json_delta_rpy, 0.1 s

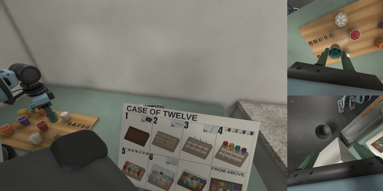R 330 -303 189, -1 1 -100, 0 100 1, 110. L 166 660 133, 1 -1 -100, 7 100 -1, 40. Base. Head 42 35. Camera 157 59 526, 61 55 -57, 67 -74 0

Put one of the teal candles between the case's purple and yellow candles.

{"left": {"position": {"x": 23.9, "y": -15.1, "z": 0.4}, "rotation": {"roll": 0.2, "pitch": 0.2, "yaw": 0.1}, "grip": 0.29}}
